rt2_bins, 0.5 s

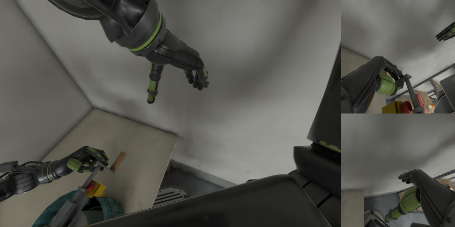R 313 -69 1241, 0 0 -100, 34 -94 0, 96, tips 15 -12 123, 21 106 124, 4 106 125, -13 107 122, -28 104 102. L 258 182 1008, -49 -87 -9, -87 49 2, 1, tips 15 -37 124, 24 -52 126, 6 -53 125, -10 -43 56, -22 -42 51. Base. Camera 95 -14 1434, 60 -13 -79, -22 -98 0

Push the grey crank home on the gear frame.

0 128 128 128 128 128 128 0 128 128 128 128 128 128 128 128 128 128 128 128 128 128 128 121 133 128 128 128 128 254 128 128 128 128 128 128 128 128 128 128 128 128 128 128 128 128 128 128
